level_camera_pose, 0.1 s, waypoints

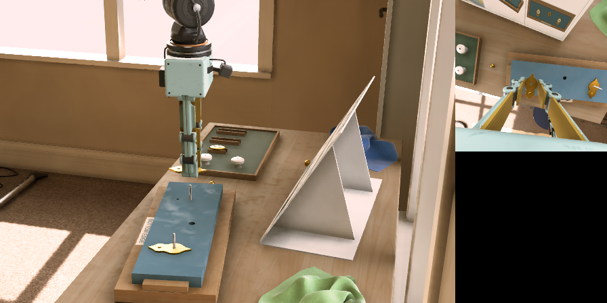R -72 570 1384, 1 100 3, -12 3 -99, 37. Base. Camera 705, 0 37 93, 100 -1 0
R482642596501600503488503401037 B500500500

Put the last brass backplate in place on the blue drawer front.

R482647593500600501489501401027
